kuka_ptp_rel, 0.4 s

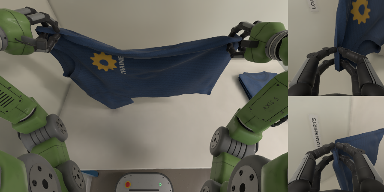R joints 26 -7 78 103 144 150 -65, 499 -293 479, 87 1 -49, -49 0 -87, 0, tips 19 -9 146, 18 6 144, -18 10 146, -18 -10 146. L joints 32 10 65 107 153 161 99, 494 274 515, 88 -18 -44, -38 26 -88, 0, tips 18 10 144, 18 -4 142, -18 -8 143, -18 9 144. Torso joints 707. Base. Head 0 56. Camera 104 0 742, 56 0 -83, 0 -100 0

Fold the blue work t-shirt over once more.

R: PTP_REL {A1 0.29, A2 -0.72, A3 0.06, A4 0.23, A5 -0.35, A6 -0.02, A7 -0.41}
L: PTP_REL {A1 0.06, A2 -0.02, A3 -0.27, A4 0.78, A5 -0.16, A6 -0.22, A7 0.81}
